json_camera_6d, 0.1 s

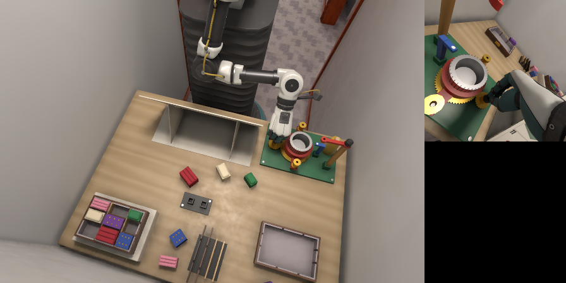R 253 -16 977, -7 43 90, -11 89 -44, 0, tips 15 41 124, 23 50 125, 6 49 125, -9 42 61, -21 40 55. Base. Camera 953, -1 -44 -90
{"arm": {"position": [0.253, -0.016, 0.977], "rotation": [0.991, 0.134, 0.017, -0.114, 0.893, -0.436], "gripper": 0.000, "thumb": [0.015, 0.041, 0.124], "index": [0.023, 0.050, 0.125], "middle": [0.006, 0.049, 0.125], "ring": [-0.009, 0.042, 0.061], "little": [-0.021, 0.040, 0.055]}, "base": [0.000, 0.000, 0.000]}

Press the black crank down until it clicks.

{"arm": {"position": [0.253, -0.013, 0.984], "rotation": [0.991, 0.135, 0.018, -0.113, 0.893, -0.435], "gripper": 0.000, "thumb": [0.015, 0.044, 0.123], "index": [0.024, 0.049, 0.125], "middle": [0.006, 0.048, 0.125], "ring": [-0.010, 0.042, 0.061], "little": [-0.021, 0.040, 0.054]}, "base": [0.000, 0.000, 0.000]}
